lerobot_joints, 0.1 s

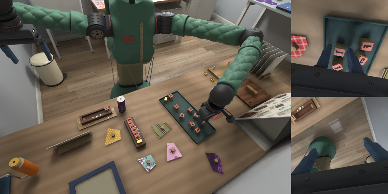R joints 161 74 -132 118 -63 106 -139, 537 -471 304, 0 0 -100, 0 -100 0, 110. L joints 101 47 -100 101 97 -86 66, 798 240 33, 0 0 -100, 23 -97 0, 36. Torso joints 452. Base. Camera 1091 -162 673, -61 18 -78, 22 97 5
{"right_j1.pos": 161.4, "right_j2.pos": 74.3, "right_j3.pos": -132.1, "right_j4.pos": 118.1, "right_j5.pos": -62.7, "right_j6.pos": 106.4, "right_j7.pos": -139.0, "right_grip.pos": 100, "left_j1.pos": 101.3, "left_j2.pos": 47.2, "left_j3.pos": -100.4, "left_j4.pos": 100.7, "left_j5.pos": 96.6, "left_j6.pos": -86.4, "left_j7.pos": 66.2, "left_grip.pos": 33, "t1.pos": 452.1, "forward.pos": 0.0, "left.pos": 0.0, "turn_left.pos": 0.0}

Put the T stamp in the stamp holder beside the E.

{"right_j1.pos": 161.3, "right_j2.pos": 74.3, "right_j3.pos": -132.1, "right_j4.pos": 118.1, "right_j5.pos": -62.7, "right_j6.pos": 106.4, "right_j7.pos": -139.0, "right_grip.pos": 100, "left_j1.pos": 101.2, "left_j2.pos": 47.3, "left_j3.pos": -100.3, "left_j4.pos": 100.6, "left_j5.pos": 97.0, "left_j6.pos": -86.4, "left_j7.pos": 66.0, "left_grip.pos": 18, "t1.pos": 452.0, "forward.pos": -0.1, "left.pos": 0.0, "turn_left.pos": 0.0}
